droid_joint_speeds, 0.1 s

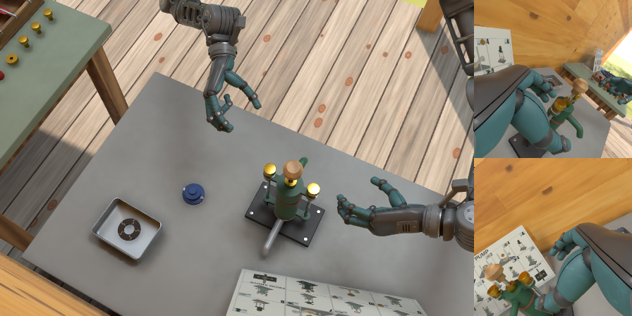R joints 6 29 -27 141 5 -64 98, 474 -61 274, 42 79 -45, 88 -47 1, 70, tips 15 4 124, 24 89 125, 6 90 125, -10 40 66. L joints 48 41 -31 68 118 -87 -4, 564 229 268, -56 -69 -46, -78 63 -1, 70, tips 15 -5 125, 24 -89 125, 6 -90 125, -10 -40 66. Torso joints 333. Base. Camera 984 139 1174, -41 -17 -90, -34 94 -3

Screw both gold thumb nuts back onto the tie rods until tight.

[-0.01, 0.00, 0.00, 0.01, -0.01, 0.00, 0.00, 0.27, 0.000, 0.000, 0.000, 0.000, 0.000, 0.000, 0.000, 0.000, 0.000, 0.000, 0.000, 0.000, -0.08, 0.13, 0.08, 0.10, 0.07, -0.05, 0.02, 0.27, 0.000, 0.000, 0.000, 0.000, 0.000, 0.000, 0.000, 0.000, 0.000, 0.000, 0.000, 0.000, 0.000, 0.000, 0.000, 0.00]
